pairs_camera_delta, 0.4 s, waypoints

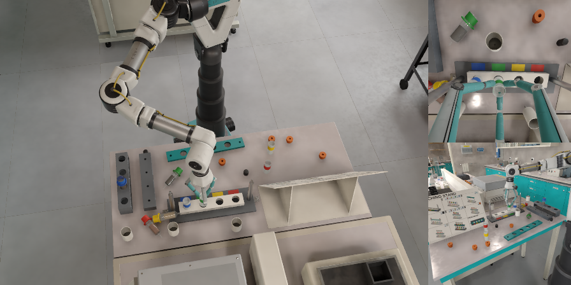R -42 209 1706, 3 55 83, 95 25 -20, 23, tips 0 -18 199, 13 8 199, -18 11 200. Base. Camera 1624, 1 -56 -83

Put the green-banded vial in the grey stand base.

position x=-1 y=+7 z=+9 grip=-15 thumb thumb_x=+0 thumb_y=+12 thumb_z=-3 index index_x=-15 index_y=-9 index_z=-5 middle middle_x=+16 middle_y=-10 middle_z=-6 | base forward=+0 left=+0 turn_left=+0.0
